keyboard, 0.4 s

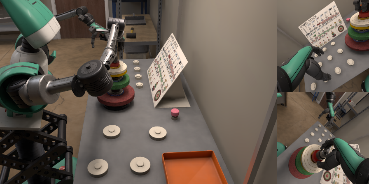R -117 523 1150, 1 100 -1, -13 1 99, 44, tips 15 17 124, 24 76 126, 6 76 125, -10 40 65, -21 39 58. L -218 575 1428, -1 99 -17, -100 0 4, 80, tips 15 1 124, 24 -94 125, 6 -95 125, -10 -40 66, -22 -39 59. Base. Camera 1574, 0 53 85, 100 0 0

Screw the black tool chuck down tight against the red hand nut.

R> q48 x7 thumb 0 5 0 index 0 -6 0 middle 0 -5 0 L> x1
